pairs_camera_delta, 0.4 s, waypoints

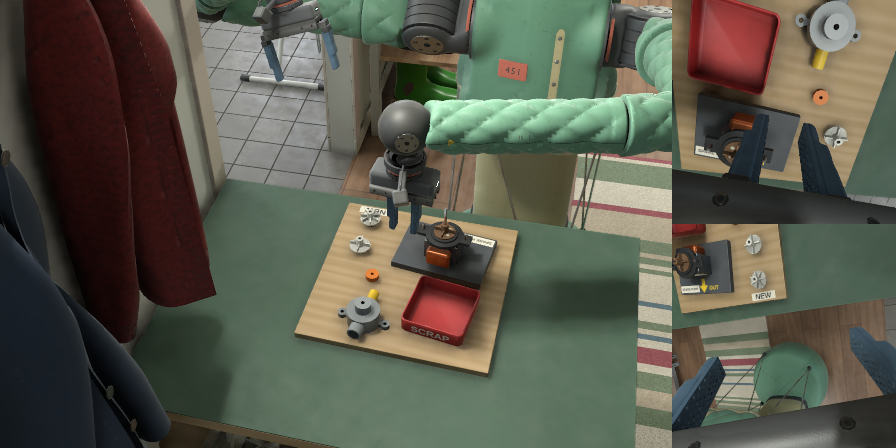R -58 -305 1684, 28 88 38, -92 13 38, 110. L 119 -1 1505, 4 73 68, -93 -22 30, 28. Base. Camera 2052, -5 -72 -69

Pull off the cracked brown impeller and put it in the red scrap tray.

R: position x=+0 y=+0 z=+0 | L: position x=+83 y=-47 z=+64 rotation rx=+0.4 ry=+0.1 rz=-0.2 | base forward=+0 left=+0 turn_left=+0.0
